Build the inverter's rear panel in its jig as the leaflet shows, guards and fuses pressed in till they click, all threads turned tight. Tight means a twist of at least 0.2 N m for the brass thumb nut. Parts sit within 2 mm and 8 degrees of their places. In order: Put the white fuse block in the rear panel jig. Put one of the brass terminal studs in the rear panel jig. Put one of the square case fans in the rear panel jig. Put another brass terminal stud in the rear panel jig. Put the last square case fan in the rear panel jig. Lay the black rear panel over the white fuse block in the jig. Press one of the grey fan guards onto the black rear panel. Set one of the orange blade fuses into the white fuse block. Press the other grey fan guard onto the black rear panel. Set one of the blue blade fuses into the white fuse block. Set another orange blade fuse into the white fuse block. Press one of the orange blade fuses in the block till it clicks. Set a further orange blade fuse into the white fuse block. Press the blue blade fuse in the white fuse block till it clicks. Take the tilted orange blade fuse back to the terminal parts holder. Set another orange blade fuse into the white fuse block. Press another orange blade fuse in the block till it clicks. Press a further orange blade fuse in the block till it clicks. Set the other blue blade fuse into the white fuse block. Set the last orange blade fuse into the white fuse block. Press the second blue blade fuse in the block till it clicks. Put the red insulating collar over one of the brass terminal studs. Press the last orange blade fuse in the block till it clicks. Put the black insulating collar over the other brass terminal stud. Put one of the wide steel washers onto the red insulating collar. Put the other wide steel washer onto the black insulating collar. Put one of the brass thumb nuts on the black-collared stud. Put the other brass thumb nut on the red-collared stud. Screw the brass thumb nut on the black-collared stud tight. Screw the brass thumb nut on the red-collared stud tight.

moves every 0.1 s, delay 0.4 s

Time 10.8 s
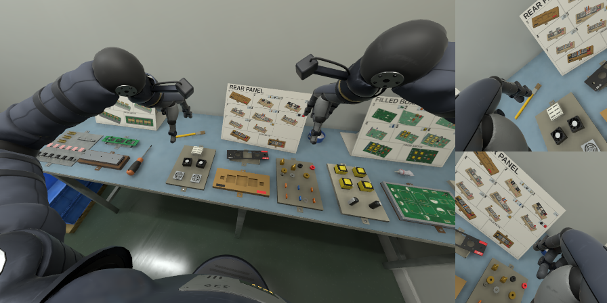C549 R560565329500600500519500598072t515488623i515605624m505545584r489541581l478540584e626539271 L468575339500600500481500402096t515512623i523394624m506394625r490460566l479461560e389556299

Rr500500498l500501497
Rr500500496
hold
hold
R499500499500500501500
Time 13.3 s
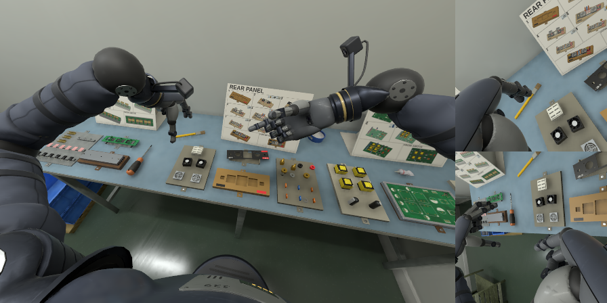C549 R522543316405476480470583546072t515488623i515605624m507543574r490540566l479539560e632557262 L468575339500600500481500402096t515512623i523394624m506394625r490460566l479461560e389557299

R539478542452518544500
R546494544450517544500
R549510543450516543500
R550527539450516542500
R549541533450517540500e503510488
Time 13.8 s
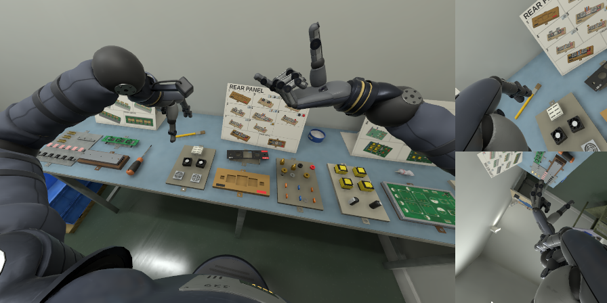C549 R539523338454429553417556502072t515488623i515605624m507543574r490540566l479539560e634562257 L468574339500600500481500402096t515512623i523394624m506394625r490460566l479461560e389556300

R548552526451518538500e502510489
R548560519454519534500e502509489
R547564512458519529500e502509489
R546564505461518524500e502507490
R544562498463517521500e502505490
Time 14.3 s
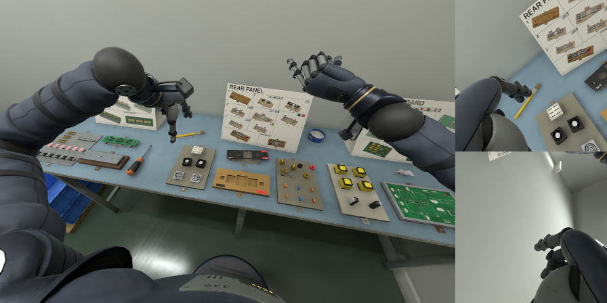C549 R564541357509485598401492508072t515488623i515605624m507543574r490540566l479539560e636568251 L468575339500600500481500402096t515512623i523394624m506394625r490460566l479461560e389556299

R540559492465516518500e502504491
R534554486467514516500e501503493
R527548481470512516500e501503493
R521542477472510515500e501503493
R516536475474508513500e501503493
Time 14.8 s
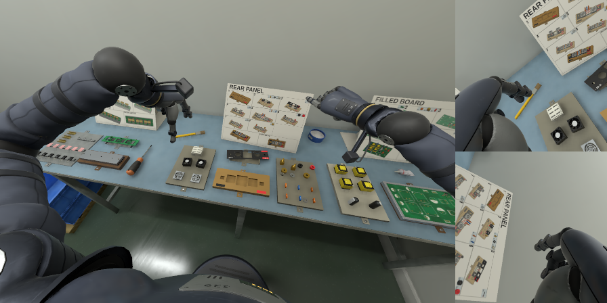C549 R589578358529560574420473553072t515488623i515605624m507543574r490540566l479539560e637571245 L468575339500600500481500402096t515512623i523394624m506394625r490460566l479461560e389556299

R512529475477507512500e501502494
R508524476480506512500e501501494
R505519478482504511500e501501495
R503514481485503509500e500501498
R503510484488502507500e500502498
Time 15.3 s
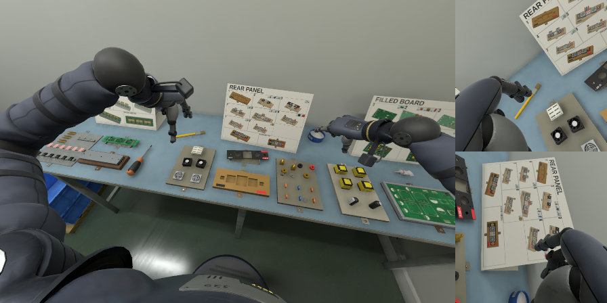C549 R599601344517594530437487576072t515488623i515605624m507543574r490540566l479539560e638573241 L468575339500600500481500402096t515512623i523394624m506394625r490460566l479461560e389556299

R501507487490502506500
R501505490493501504500
R500502494496501503500
R500501497
R500500499499500500500
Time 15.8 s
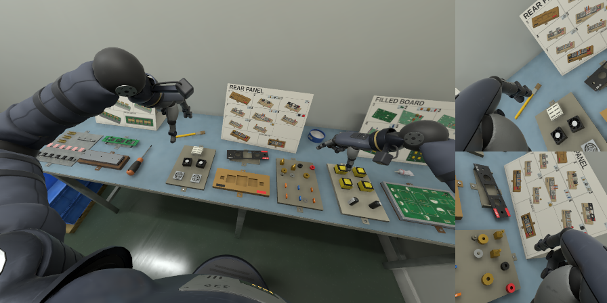C549 R601609333502600504443498582072t515488623i515605624m507543574r490540566l479539560e638573238 L468575339500600500481500402096t515512623i523394624m506394625r490460566l479461560e389556299

R500500500
hold
hold
hold
hold
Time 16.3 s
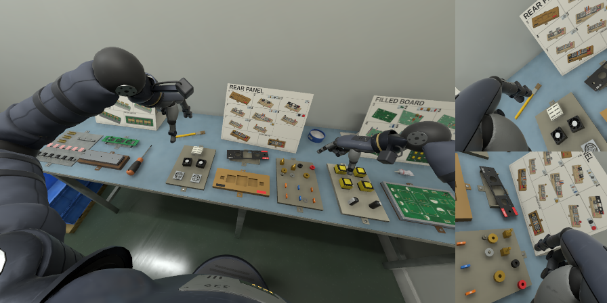C549 R601609332500600500443500582072t515488623i515605624m507543574r490540566l479539560e638573238 L468575339500600500481500402096t515512623i523394624m506394625r490460566l479461560e389556300

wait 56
R495504504500503500500t500506502i500488502 L500511502t500494501i501510501m500507500
R490508509500507500500t500512502i500483502 L499524505t500488501i501515501m500512500
R488509512500509500500t500511501i500485501 L498535513t500487501i500513500m500512500
R488508512500509500500t500511500i500489500 L497540521t500487500i500511500m500512500
R488508512500509500500t500509499i500489500 L497543526t500489500i500505500m500512500
R488508512501509500500t500510500i500489500 L497543529t500494500i500505500m500505500
R488508512501509500500t500511500i500489500 L497543531t500496500i500503500m500504500
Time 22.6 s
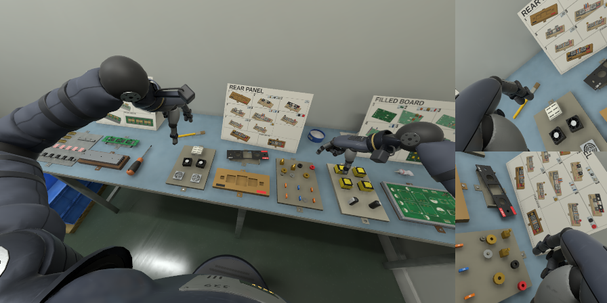C549 R598612334500600500449500586056t515496625i515591626m507543574r490540566l479539560e637575241 L467581341500600500481500402083t515503624i524407625m506403625r490460566l479461560e388560298

R488508511500509500500t500511500i500488500 L497543533501499500500t500492500i500505500m500503500l500500499
R488508511500509500500t500510500i500494500 L497543533t500498500i500501500m500502500l501500500e507512504
R488508512500509500500t500509500i500495500 L497543532t500492500i500504500m500505500r500500499l500500499e509513505
R488509512500509500500t500499500 L497543532t500503500i500499500m501500500r500500501l500500501e511515506
R488509511500510500500t500507498i501489497m500500499r500501499l500500499 L498544530t500503500
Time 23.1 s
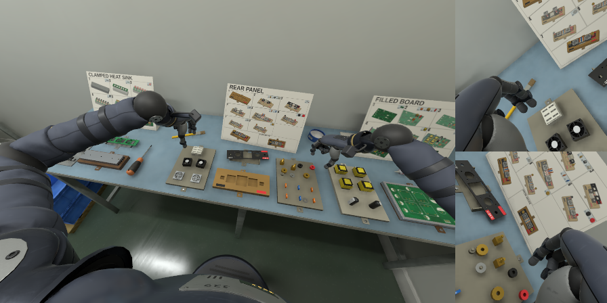C549 R592616341500600500464500593032t515512625i515574626m507543574r490540566l479539560e633580247 L466604356500600499481499402060t515491624i524416625m506415625r490460566l479461560e389569297

R488509511500509500500t500503500i500499500m499500500r500501500 L498543526500499499500m500498500r500500501
R488509511500509500500t500505500 L498541520
R488509511500509499500t500500501i500503500m500500501 L499534513501499500500
R488509511501509499500t500502500i500502500 L500525507
R488510511501509500500 L500513503
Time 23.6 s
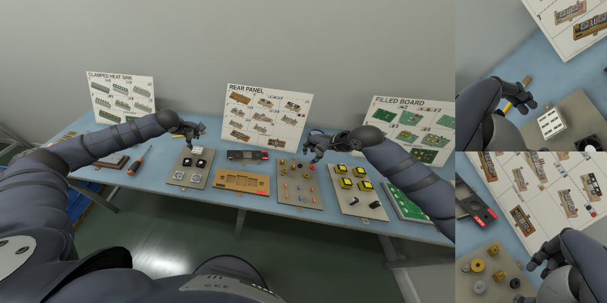C549 R585620347499600500481500598016t515522624i516563624m507543574r490540566l479539559e628585254 L464627372500600499481499402056t515489624i524417625m507417625r490460566l478461560e395577300

R488511511500509500500
R488511511500509500500 L500500500
R488512512500509500500
R488515512500509500500
R488517511500509499500
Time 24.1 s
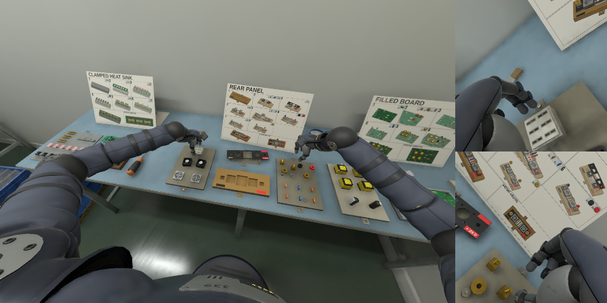C549 R578626353500600500499500600015t515525624i516567625m506543575r490541566l478539559e622590261 L464641377500600500482500402058t515490624i524417625m506417625r490460567l478461560e398582301

R490518508500507499500
R493517506501505500500
R497511503
hold
hold
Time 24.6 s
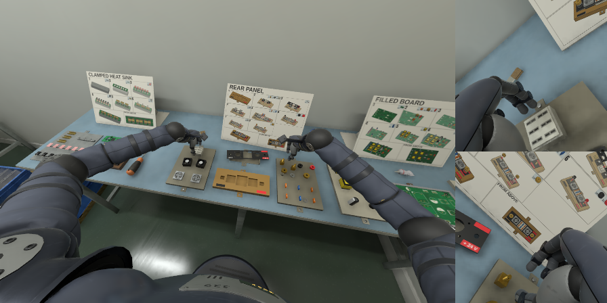C549 R572634359500600500514500599015t515525624i516567625m506543575r490541566l478539559e613595268 L464641377500600500482500402058t515490624i524417625m506417625r490460567l478461560e398582301

hold
R500500500
R500501500
R500506500 L501501503
R500512500499501500500 L501502505
R500515500 L501504504
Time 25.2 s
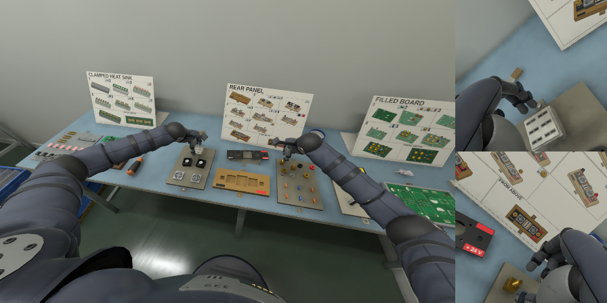C549 R571637360500600500517500599015t515525624i516567625m506543575r490541566l478539559e612597268 L464641377500600500483500402058t515490624i524417625m506417625r490460567l478461560e398582301

R499514501 L501507502
R499512500 L500510500
R500511499 L500510499
R501508500 L500508499
R500505500 L500505500
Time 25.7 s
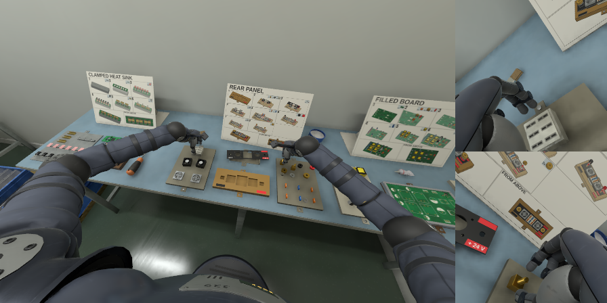C549 R571644360500600499518501598015t515525624i516567625m506543575r490541566l478539559e610599268 L464644379500600500482500402058t515490624i524417625m506417625r490460567l478461560e400583301

R500502500
L500501500
Rt500504500i500496500 Lt500495500i500504500m500504500
Rt500505500 Li500505500m500505500
Ri500495500 Lt500495500i500505500m500505500
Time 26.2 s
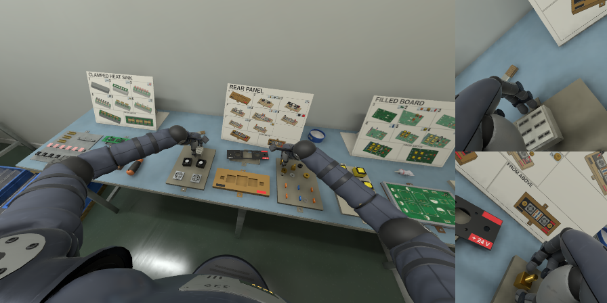C549 R571647360500600500518500598015t515525624i516567625m506543575r490541566l478539559e609600267 L464647379500600500483500402058t515490624i524417625m506417625r490460567l478461560e400584301

Rt500504500i500495500 Lt500496500i500505500m500505500
Rt499504500i500495500 Lt500496500i500505500m500505500
Rt499504500i500495500 Lt500501500i500505500m500505500
Rt500503499i500496499m500500499 Lt500497500i500501500m500501500r500500499l500500499
Rt501508497i501492497m500500497r500500498l500500499 Lt500491499i499502500m500502499r500500498l501500498
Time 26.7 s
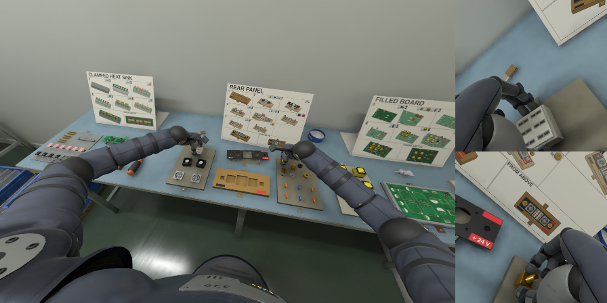C549 R571647360500600500518500598007t515530624i516562626m506543575r490541566l478539559e609600267 L464647379500600500483500402047t515484624i524423625m506423625r490460567l478461560e400584301

Rt501513496i502487495r500500497l501500497 Lt501485498i499503499m500503498r500500497l501500497
Rm500500497 Lt501486498i499505499m500505498r500500497
Rt501513496m500500497r500500497l501501497 Lt501486498i500508499m500508499r500500497l501500497
R500497500m500500497r500500497e503496501 L500497500m500508499r500500497
R500494500t502513496m500500497l500500498 L500494500r500500497l501500498
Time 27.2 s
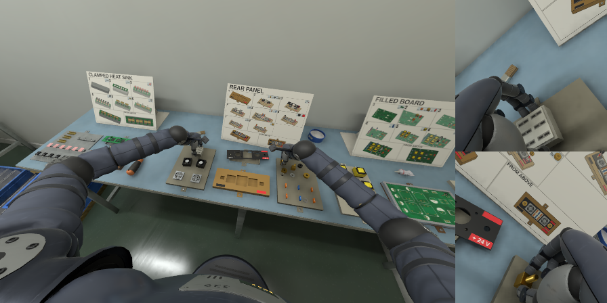C549 R571647360500600500518500598005t515532624i516560625m507543572r490541564l479539557e609600267 L464647379500600500483500402044t515483624i523424625m506424625r490460564l479461558e400584301

R500488500m500500497r500500497l500500498 L500487500r500500497l500500498
R500484499 L499484500
R500488500m500500497r500501497l500501498 L499488500r500499497l500500498
R500495500
R499499500m500500497r499501498l500501498 L501499500
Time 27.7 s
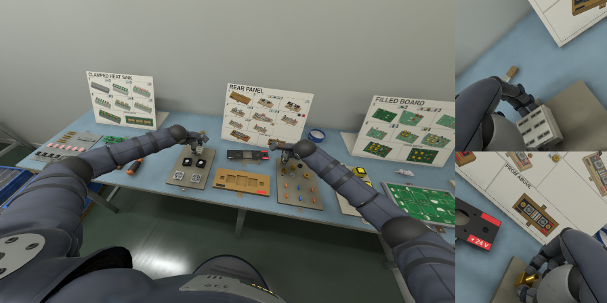C549 R571644360500600500518500598005t515532624i516560625m507544568r490541560l479540554e610598267 L464644378500600500482500402043t515483624i524425626m506425626r490460560l479461554e400583301

Lr499499499l500499499
hold
Rm500501499r500501499
L504498496500504500500r500499499l500499499
L512496490500510500500
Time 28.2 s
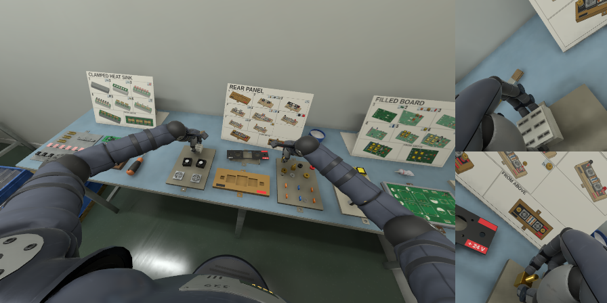C549 R571641360500600500518500598005t515532624i516560625m507544564r490542557l478541551e611597268 L464641379500600500483500402043t515483624i524425626m506425626r490459557l479460552e399582301

L518495486501515501500e498494501
L521496483501517501500
L522497482500518500500
L523499481500518500500
L523499482500519501500
L523499482500519500500
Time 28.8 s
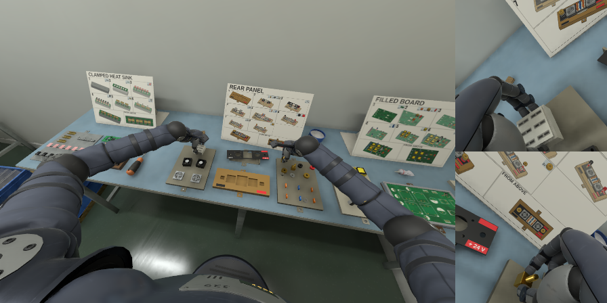C549 R571641360500600500518500598005t515532624i516560625m507545563r490542556l478541551e611597268 L470640374499600501467500406043t515483624i524425626m506425626r490458556l478459551e399581302

L523499482500518500500
L523499481500518500500
L523499482501519500500
L523500482501519500500
L523501482500518501500
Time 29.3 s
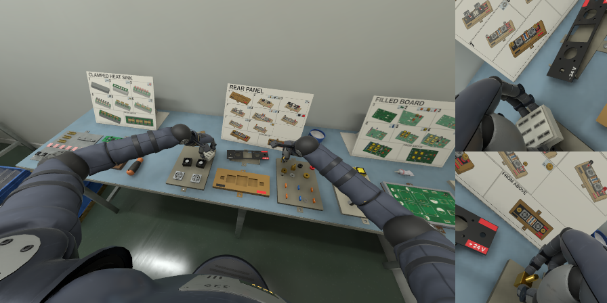C549 R571642360500600500518500598005t515532624i516560625m507545563r490542556l478541551e611598268 L482639365499600501437500422043t515483624i524425626m506425626r490458556l478459551e400580303

L523500482500518501500e510497509
L523500482500518500500
L523501481500518500500
L522501482501518500500
L522501482501519500500
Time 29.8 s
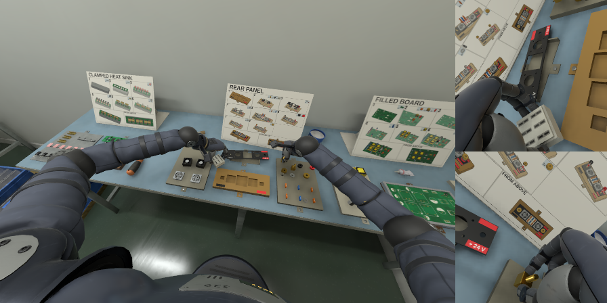C549 R571642360500600500518500598005t515532624i516560625m507545563r490542556l478541551e611598268 L496639354498600503413500451043t515483624i524425626m506425626r490458556l478459551e404580306

L523501482500519500500
L523502482500518500500
L523502482501518500500
L522503482501518500500
L520505484500516499500t502486498r500499499l500499500
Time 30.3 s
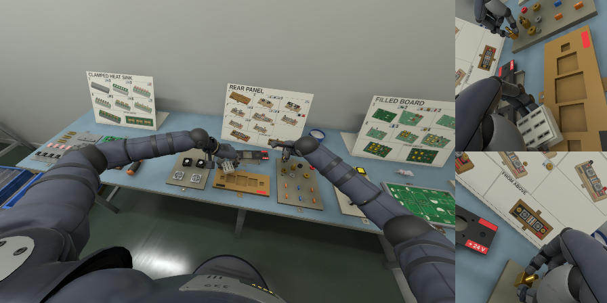C549 R571641360500600500518500598005t515532624i516560625m507545563r490542556l478541551e611598268 L507640345499600505402500480043t515483624i524425626m506425626r490458556l478459551e412581311

L516508487500513499500
L510508491500509500500
L504504496
hold
hold
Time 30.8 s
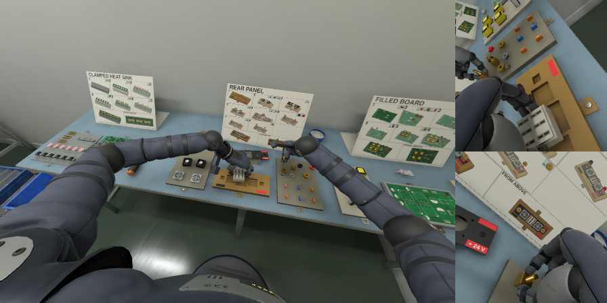C549 R571642360500600500518500598005t515532624i516560625m507545563r490542556l478541551e611598268 L518642336501600506401500512043t516483624i524425626m506425626r490457556l478458551e421584314

hold
hold
hold
L500500499
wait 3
L500502501500501500500
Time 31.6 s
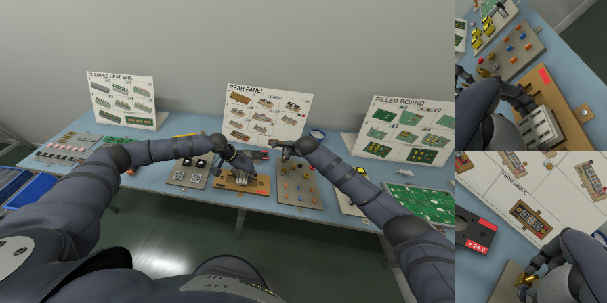C549 R571642360500600500518500598005t515532624i516560625m507545563r490542556l478541551e611598268 L520644335501600506402500517043t516483625i524425626m506425626r490457556l478458551e422585314

L500504501
L500504500500501500500
L500503499
L499502498
L499501498
L500501499t500486498
L500502500498500501500
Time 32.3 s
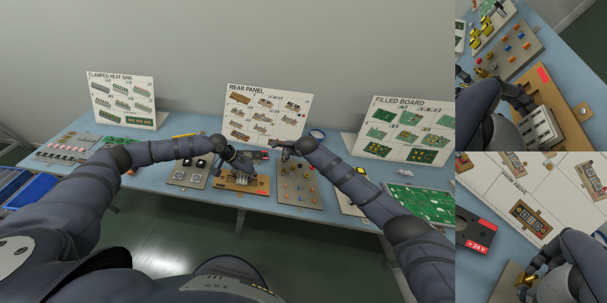C549 R571642360500600500518500598005t515532624i516560625m507545563r490542556l478541551e611598268 L520646335501600506402500519043t516483625i524425626m506425626r490457556l478458551e423586314

L500504501496500501500
L501504502495500501500e506499503
L501503502
hold
hold
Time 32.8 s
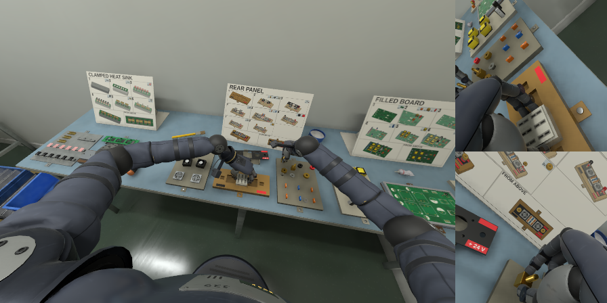C549 R571642360500600500518500598005t515532624i516560625m507545563r490542556l478541551e611598268 L520647335500600504402500519043t516483625i524425626m506425626r490457556l478458551e423586314

hold
R493497493500500499500 Lt500490498i499505499m500505498
R484494485498500499500 Lt500496500i500502500m500502500
R474495476497500498500 Lt500501500i500499500m500499500
R467497469496500497500 Lt500502500i500498500m500498500
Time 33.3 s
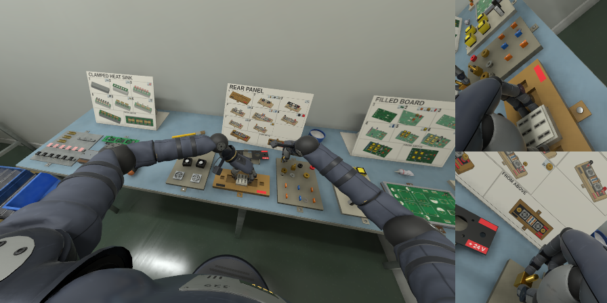C549 R571641360500600500518500598005t515532624i516560625m507545563r490542556l478541551e611597268 L520647335500600500402500519043t516483625i524425626m506425626r490457556l478458551e424585314

R462500465495500497500 Lt500503500i500496500m500496500
R462502465495500497500e487508504 L499499500t500504500i500495500m500495500
R463504466495500497500e485508505 L499491500t500505500i500494500m500494500r500502504l501502503
R467506469496500497500e484510504 L498483500500499500500t500498500i500500499m500500499l500501503
R475509476497500498500e486510502 L491483504500492500500i500502500m500502500r500502507l501502505
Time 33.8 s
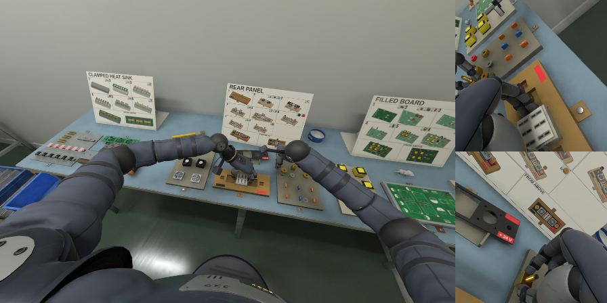C549 R555640345504600494518505598005t515532624i516560625m507545563r490542556l478541551e608601268 L520647335500600500402500519050t516487625i524422626m506422626r490457556l478458551e425586314

R484510484498500499500 L483489508500485500500
R492506493498500499500 L479494510500482500500t499498500r500500504l500500502
R497502498 L479497510500482500500r500500502l500500502
L479498510500482500500r500500502
L480498510500482500500r500500502
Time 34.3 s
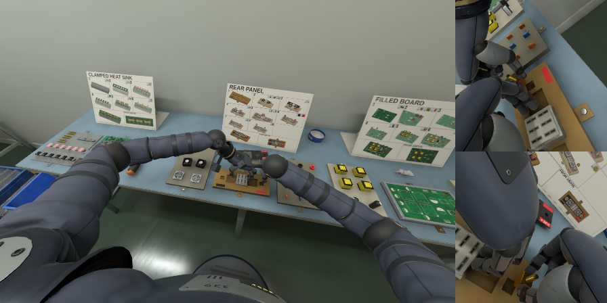C549 R542644332508599488518510598005t516532624i516560625m507545563r490542556l478541551e601606269 L515641337500600500400500504050t516486625i524421626m506421625r490460563l479461556e419582314

L480498510500482500500l500500502
L479499510500482500500
R500500500 L479499510500481500500
L479499510500481500500l501500500
L479499510500482500500
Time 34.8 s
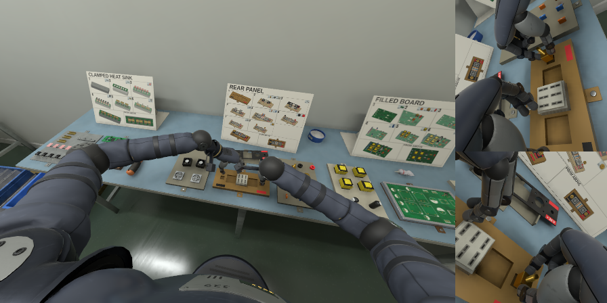C549 R542644332508599488518511598005t516532624i516560625m507545563r490542556l478541551e600606269 L504640343500600500404500471049t515485625i524421626m506421626r490460566l478461559e408580309

L479500510500482500500
L479500510500482500500
L479500510500482500500e490498492
L479500510500482500500e491498493
L479501510500482501500e492500493
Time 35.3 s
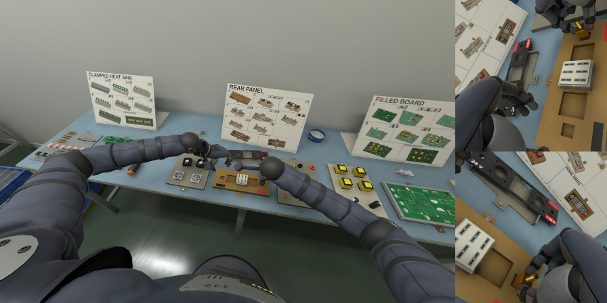C549 R542644332508599488518511598005t516532624i516560625m507545563r490542556l478541551e600606269 L494640348500600500418500443049t515485625i524421626m506421626r490460566l479460559e400580303

L479501510500481501500e494502493
L479501510500481500500e494501493
L479501510500482500500
L480502509500482500500
L481504509500483501500
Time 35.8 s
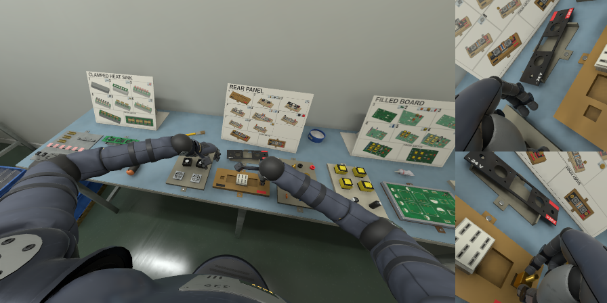C549 R542644332508599488518511598005t516532624i516560625m507545563r490542556l478541551e600606269 L482640353500600500442500418049t515485625i524421626m506421626r490460566l479460559e396581299

L484506508500486501500
L490504505501492500500
L497501501501497500500
L500500499
hold
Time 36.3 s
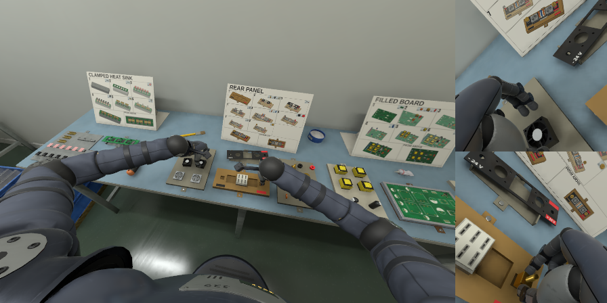C549 R542644332508599488518511598005t516532624i516560625m507545563r490542556l478541551e600606269 L472642358500600500470500405049t515485625i524421626m506421626r490460566l479460559e394582296

hold
R500502500 L500503500
R500503500501499500500 L500507500
R500503499 L500509500
R500503500 L500509500
R499502501 L501508500
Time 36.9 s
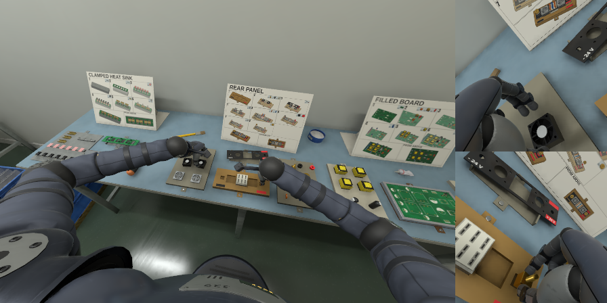C549 R542644332508599488518511598005t516532624i516560625m507545563r490542556l478541551e600606269 L471642359500600500473500404049t515485625i524421626m506421626r490460566l479460559e394582296

R498501502 L500506500t500496500i500505500m500505500
R499501501502500502500 Lt500495500
R501502499505500504500 Lt500495500i500506500m500506500
R503504497508500505500 Lt500496500i500506500m500506500
R503505496509500506500 Lt500496500i500506500m500506500
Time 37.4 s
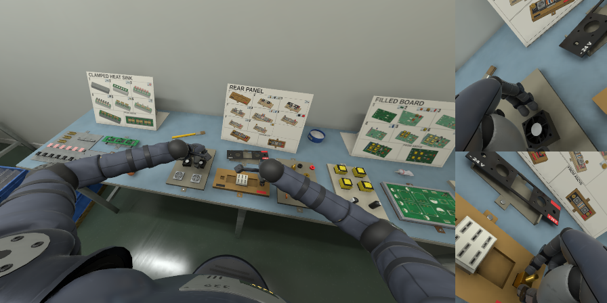C549 R541646332509599488517510598005t515532624i516560625m507545563r490542556l478541551e600606269 L471647359500600500473500404047t515484625i524422626m506422626r490460566l479460559e395584296

R502504498506500504500 Lt500499500i500502500m500501500
R501501499 Lt501493499i499502499m500502499
L500500500t501488498i499504499m500504498r500500497l500500498
Lt501485497i499506499m500506498
R500500500 Li499507499r500500497l501500497
